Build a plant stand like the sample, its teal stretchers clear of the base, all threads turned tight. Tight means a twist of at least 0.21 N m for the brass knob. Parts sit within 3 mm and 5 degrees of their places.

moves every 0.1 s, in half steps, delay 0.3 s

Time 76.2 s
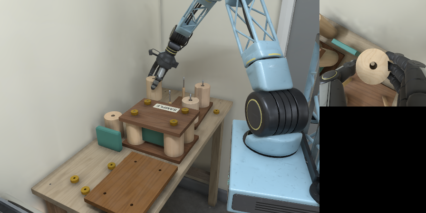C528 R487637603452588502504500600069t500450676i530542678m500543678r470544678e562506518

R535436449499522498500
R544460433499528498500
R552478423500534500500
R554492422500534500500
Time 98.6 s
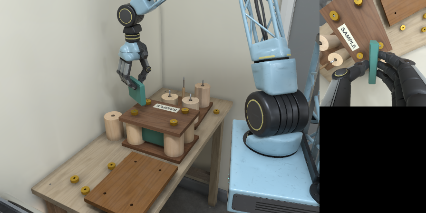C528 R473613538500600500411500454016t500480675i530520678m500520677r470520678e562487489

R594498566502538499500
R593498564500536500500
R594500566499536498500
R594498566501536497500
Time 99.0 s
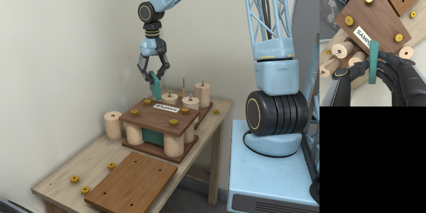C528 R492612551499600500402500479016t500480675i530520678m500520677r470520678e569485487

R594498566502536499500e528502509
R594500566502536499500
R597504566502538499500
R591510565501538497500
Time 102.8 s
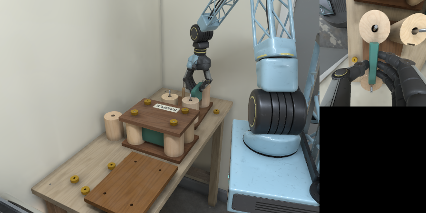C528 R541647586496600502409496542016t500480675i530520677m500520677r470520677e582498511

R500516500
R500508500
hold
hold
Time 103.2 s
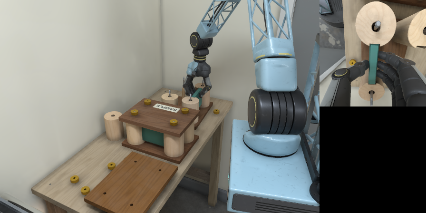C528 R541653586496600502409496542016t500480675i530520677m500520677r470520677e581501514

Rt500512496i500492498m500493498r500492498
Rt500499500i500499500m500499500r500499500
Ri500501500m500501500r500501500
hold
Rt500500499i500501500m500501500r500501500
R500498500i500501500m500501500r500501500
R499492498t500495500i500505500m500505500r500505500
R499484498t500489500i500510500m500510500r500510500
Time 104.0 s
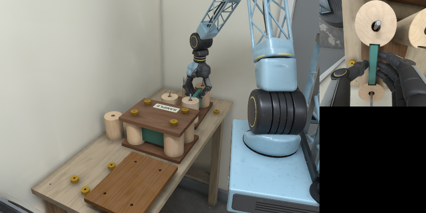C528 R541653586496600502409496542020t500478675i530521678m500521678r470521678e581501514

R496466498t500486500i500512500m500512500r500512500
R491452496500504500500t500486500i500512500m500512500r500512500
R474442487501510502500t500487500i500512500m500512500r500512500e499474463
R454440476500518504500t500488500i500512500m500512500r500512500e492472458
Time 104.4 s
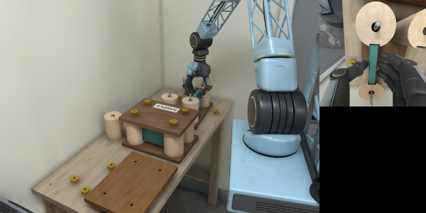C528 R541651586496600502409496542032t500472675i530527678m500527678r470527678e581499512

R432444468499526505500t500488500i500512500m500512500r500512500
R416452459498532508500t500488500i500512500m500512500r500512500
R406458453498534508500t500487500i500512500m500512500r500512500
R405460452497534511500t500487500i500512500m500512500r500512500
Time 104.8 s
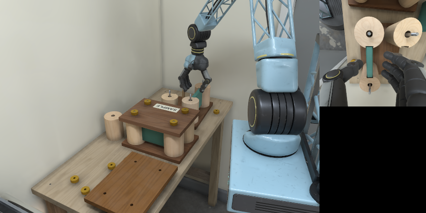C528 R534639583494600503414494550060t500458675i530541678m500541678r470541678e579493504

R403468453497536511500t500487500i500512500m500512500r500512500
R403478453494538510500t500487500i500512500m500512500r500512500
R399488450494538510500t500487500i500512500m500512500r500512500
R397494451495538512500t500489500i500510500m500510500r500510500
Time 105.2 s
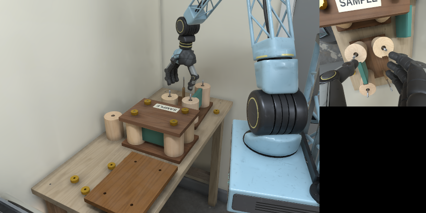C528 R515631573489599503429490569088t500444675i530555678m500555678r470555678e571489495

R399498450495536512500i500506500m500506500r500506500
R399502450494536510500
R398504448493538511500
R396508449493538511500e463506496
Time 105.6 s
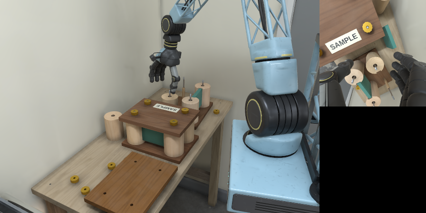C528 R495628563482598504451488586115t500430676i530569678m500569678r470569678e563488491

R399514450493536511500e459510501
R401524454493536511500
R403532453491536512500
R405536452491534512500
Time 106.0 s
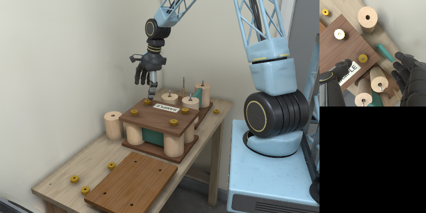C528 R473629552476597504477490597118t500428676i530570678m500570678r470570678e554489490

R415532457493530511500
R425528463493526508500
R447520473495520507500
R468512484496512505500
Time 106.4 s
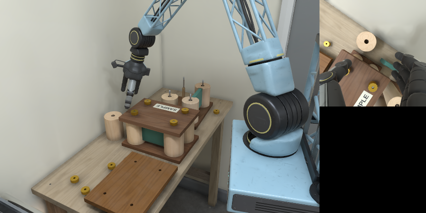C528 R453636542470595504502496600118t500428676i530570678m500570678r470570678e542492490

R486506492
hold
R500500500501500502500
hold
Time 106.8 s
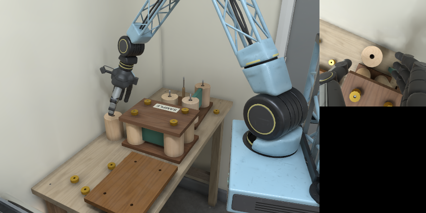C528 R443640537467594505514500599118t500428676i530570678m500570678r470570678e536495489

hold
R497508499t500504500i500499500m500499500r500499500
R496518500t500507500i500495500m500495500r500496500
R494534501
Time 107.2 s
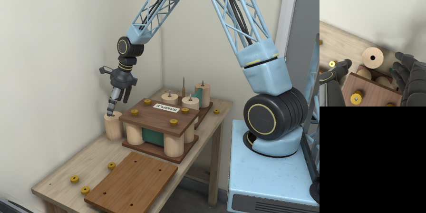C528 R443640537467594505514500599118t500428676i530570678m500570678r470570678e537494489

R492544502t500504500i500495500m500495500r500495500
R489554502i500495500m500495500r500495500
R488556500i500495500m500495500r500495500
R490552499t500502500i500495500m500495500r500495500
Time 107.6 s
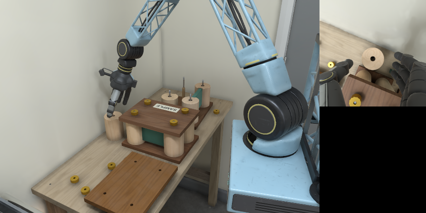C528 R442644537467594505514500599109t500434676i530566678m500566678r470567678e533497493

R493544500t500503500i500495500m500495500r500495500
R497530502t500504500i500495500m500495500r500495500
R498518501t500504500i500495500m500495500r500495500
R500506500t500504500i500495500m500495500r500495500
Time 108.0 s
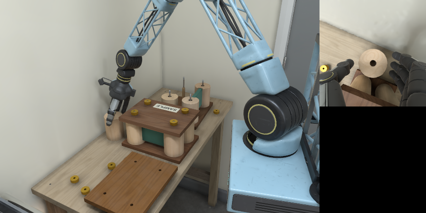C528 R440656538467594505514500599101t500435676i530560678m500560678r470560678e528503497

R500502500t500504500i500495500m500495500r500495500
Rt500504500i500495500m500495500r500495500
Rt500504500i500495500m500495500r500495500
Rt500504500i500495500m500495500r500495500
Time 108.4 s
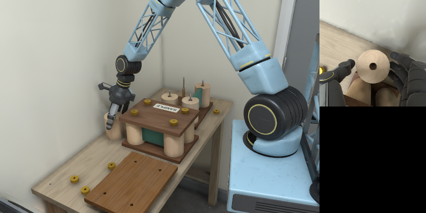C528 R440659538467594505514500599093t500438676i530555678m500555678r470555678e527505498

Rt500505500i500495500m500499500r500495500
Rt500505500i500495500m500501500r500495500
Rt500505500i500495500m500501500r500495500
Rt500505500i500495500r500495500
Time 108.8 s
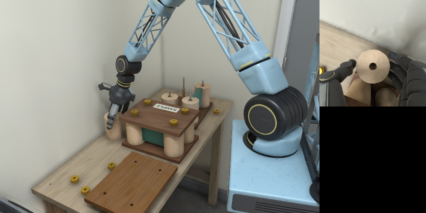C528 R440659538466594505514500599085t500442675i530549678m500551678r470550678e527505498

Rt500505500i500495500r500495500
Rt500500501i500495500r500495500
Ri500495500r500499500
Rt500507500i500497500m500497500r500497500
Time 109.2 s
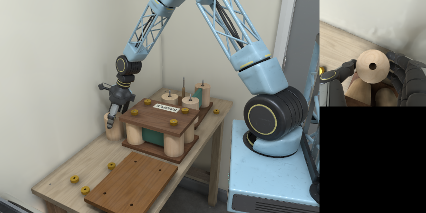C528 R440659538466594505514500599082t500447676i530544678m500552678r470545678e527505498

Rt500519498i500493499m500491500r500492499
R499498498t500530495i500488498m500486499r500487498
R500492500t500531493i500486497m500485498r500485497
R500482500t500531493i500484497m500483498r500483497
R500464500i500483497
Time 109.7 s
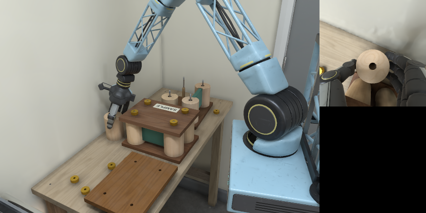C528 R440659538467594505514500599078t500449676i530541678m500551678r470543678e527505498

R500444500m500482498
R500422500
R501404502e538460462
R500392500e542458457
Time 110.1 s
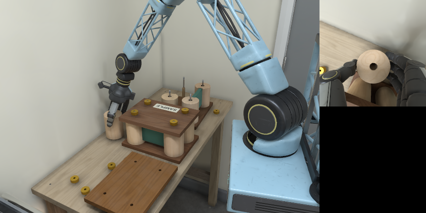C528 R440653538466594505514500599077t500450676i530541678m500551678r470543678e529501495

R500388500
R499390494502498499500
R502398487505494497500
R508418470511486496500
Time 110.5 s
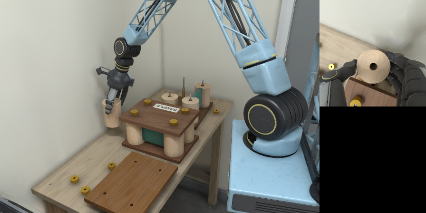C528 R440635538466594505515500599077t500450676i530541678m500551678r470543678e537493486

R513442451519478493500
R518468424529468490500
R522486411536460486500
R523496408537458483500
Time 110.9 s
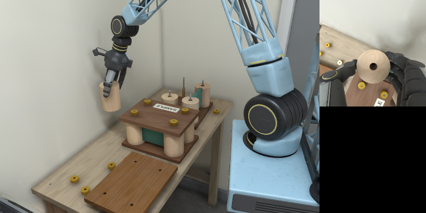C528 R441616534468594508508494599077t500450676i530541678m500551678r470543678e544485474

R522498411536460482500
R521500413535462480500
R521500413535462480500
R522498411534462478500
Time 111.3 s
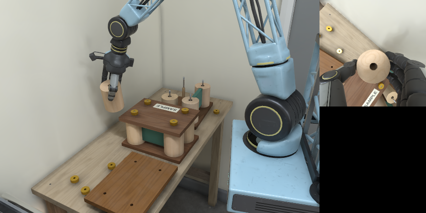C528 R445613517472593523480470593077t500450676i530541678m500551678r470543678e548480457

R524500407533462474500
R524500403537460472500
R524500403537460472500
R524500403538460471500
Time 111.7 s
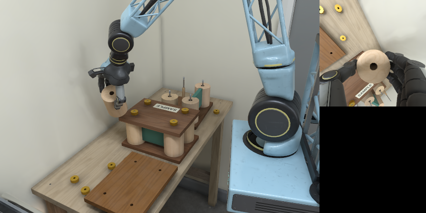C528 R451614497477588541448454571077t500450676i530541678m500551678r470542678e552478446

R526500402539462472500
R524502403542462473500
R526502402542464473500e465508476
R526502402544466472500e451514475
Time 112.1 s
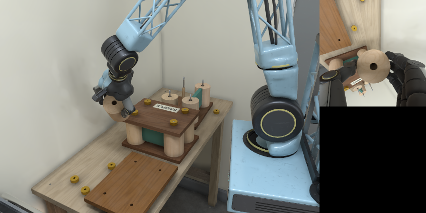C528 R456614480479580556425450544077t500450676i530541678m500551678r470542678e552477439

R524502403543468470500e440518468
R524504403544470468500e429524458
R525504404544474465500
R524508407544476465500
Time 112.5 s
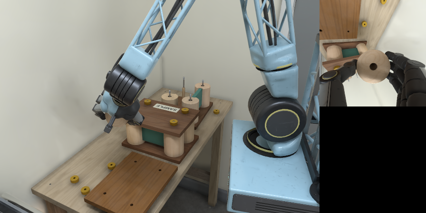C528 R462614457476562574408460504077t500450676i530541678m500551678r470542678e544479433

R522512411543480466500
R520526423537484472500
R516550444528490477500
R510574466519494484500
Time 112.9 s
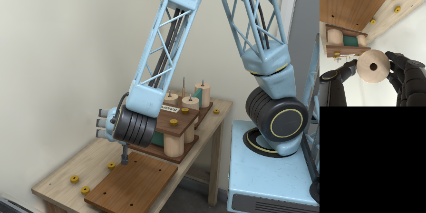C528 R467615438473544586404485478077t500450676i530541678m500551678r470542678e528486422

R504594486509498492500
R502606496
R503610501e411586466
R500602500e418584471
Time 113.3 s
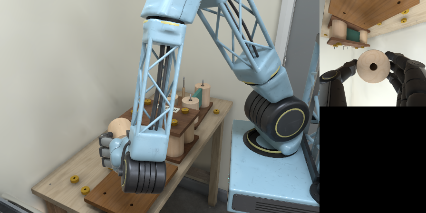C528 R469628430473534590404500471077t500450676i530541678m500551678r470542678e509500410

R500590500e434576474
R500572500
R503554501
R501536502
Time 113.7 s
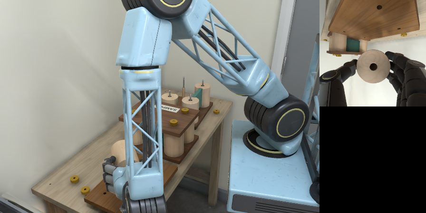C528 R469650430473533590404500472077t500450676i530541678m500551678r470542678e492517403

R500522500
R500512500
R500504500
hold
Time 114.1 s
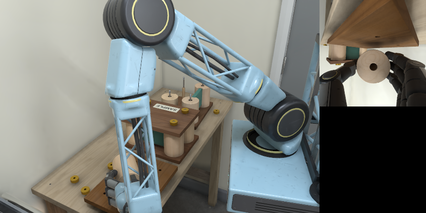C528 R469658430473534590404500472077t500450676i530541678m500551678r470542678e487524400

hold
R502500499
R502506499
R500510500
R500510500
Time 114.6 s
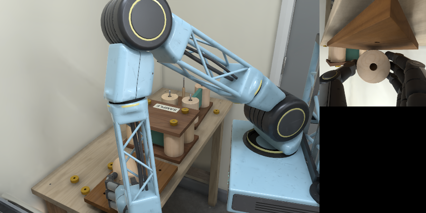C528 R469659430473534590404500472077t500450676i530541678m500551678r470542678e486525400

R501510502
R503510501
R500510500
R500496500
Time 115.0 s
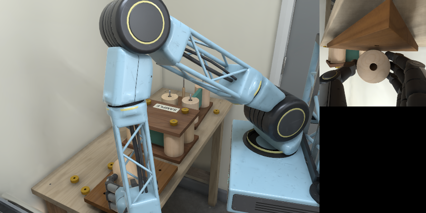C528 R469661430473534590404500472077t500450676i530541678m500551678r470542678e485527399

hold
hold
hold
hold
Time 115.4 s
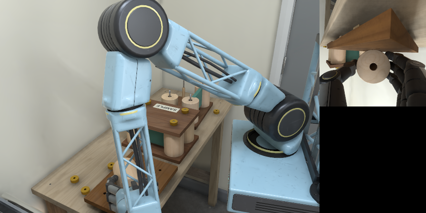C528 R469662430473533590404500471077t500450676i530541678m500551678r470542678e485527398

hold
Rt500517498i500491499m500490500r500491499
R500498500t500502500i500499500m500499500r500499500
Rt500499500i500501500m500501500r500501500
hold
Rt500499500i500501500m500501500r500501500
Ri500501500m500501500r500501500
Rt500496500i500504500m500505500r500505500
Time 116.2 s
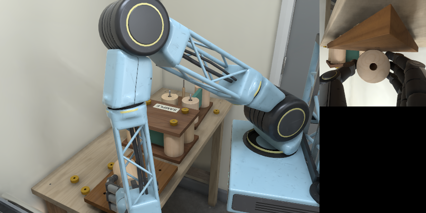C528 R469662430473534590404500472081t500448676i530543679m500553678r470544678e485527398

Rt500492500i500512500m500508500r500511500
Rt500488500i500518499m500510500r500514500
R501498502t500488500i500516499m500511500r500514500
R501492502t500489500i500513500m500511500r500513500
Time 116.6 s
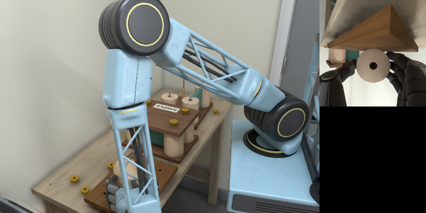C528 R469662430473534590404500472085t500446676i530546679m500555678r470546678e485527398

R500484500t500489500i500510500m500512500r500512500
R500464500i500508500r500510500
R500448500t500495500m500504500
R499436503495502503500t500498500m500500499
